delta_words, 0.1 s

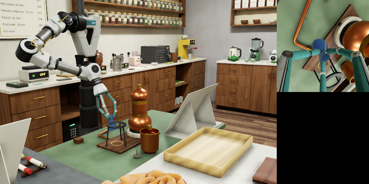R -167 457 1505, 35 91 -22, 78 -41 -46, 18, tips 0 -15 198, 14 8 198, -14 8 199. Base. Camera 1292, 0 20 98, 100 1 0

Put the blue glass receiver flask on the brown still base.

R left 31 down 3 near 61 cw 5 close 14t500514495i477488490m523488491 B500500500
